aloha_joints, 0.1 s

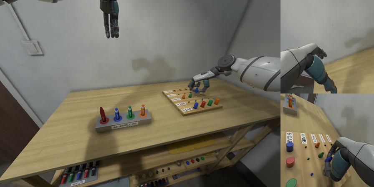R joints -14 90 54 85 115 -67 -45, 647 -682 904, -1 0 -100, 82 58 -1, 6, tips 24 37 133, 27 73 135, 9 55 79. L joints 148 6 -71 69 70 -100 58, 819 -144 1276, 0 0 -100, -100 0 0, 119, tips 22 14 152, 30 -130 154, 6 -130 154. Torso joints 289. Base. Camera 257 -38 1262, 78 -35 -52, -41 -91 0
[2.582, 0.109, -1.235, 1.199, 1.215, -1.752, 1.014, 1.00, 0.022, 0.014, 0.152, 0.030, -0.130, 0.154, 0.006, -0.130, 0.154, -0.250, 1.566, 0.942, 1.484, 2.003, -1.164, -0.784, 0.05, 0.024, 0.037, 0.133, 0.027, 0.073, 0.135, 0.009, 0.055, 0.079, 0.289, 0.000, 0.000, 0.000]

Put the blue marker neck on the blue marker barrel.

[2.582, 0.109, -1.235, 1.199, 1.215, -1.752, 1.014, 1.00, 0.022, 0.014, 0.152, 0.030, -0.130, 0.154, 0.006, -0.130, 0.154, -0.213, 1.559, 0.953, 1.595, 1.949, -1.170, -0.658, 0.00, 0.025, 0.040, 0.132, 0.027, 0.069, 0.133, 0.009, 0.056, 0.079, 0.289, 0.000, 0.000, 0.000]
